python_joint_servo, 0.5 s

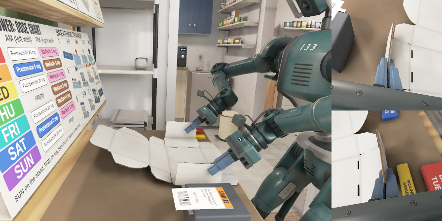R joints 65 57 -102 136 6 -77 96, 421 -188 60, 76 1 -65, 0 -100 -1, 2. L joints 86 53 -124 138 7 -75 110, 413 181 71, 76 -5 -65, -2 -100 5, 2. Torso joints 377. Base. Camera 596 795 387, -8 -97 -24, -100 7 3
right.servo_j([1.136, 0.991, -1.785, 2.371, 0.097, -1.353, 1.673])
right.gripper.move(0.002)
left.servo_j([1.501, 0.924, -2.166, 2.417, 0.117, -1.314, 1.917])
left.gripper.move(0.002)
torso.move(0.377)
base.move(0.000, 0.000, 0.000)

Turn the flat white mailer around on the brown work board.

right.servo_j([0.911, 0.971, -1.900, 2.352, -0.613, -1.492, 1.858])
right.gripper.move(0.000)
left.servo_j([1.137, 0.926, -2.168, 2.392, -0.606, -1.549, 1.972])
left.gripper.move(0.000)
